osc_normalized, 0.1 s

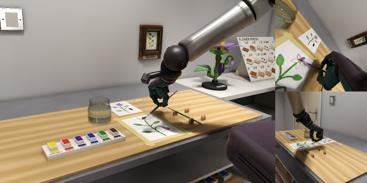R 530 205 47, 11 -25 -96, 94 33 2, 0, tips 17 37 106, 19 53 109, 7 44 65, -10 42 58, -21 40 53. Base. Camera -306 469 359, 94 -20 -28, -19 -98 4

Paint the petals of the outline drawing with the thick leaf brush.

[0.013, 0.023, -0.001, 0.000, 0.000, 0.000, 0.99, 0.000, 0.000, 0.000, 0.000, 0.000, 0.000, 0.000, 0.000, 0.000, 0.000, 0.000, 0.000, 0.000, 0.000, 0.000, 0.000, 0.000, 0.000]
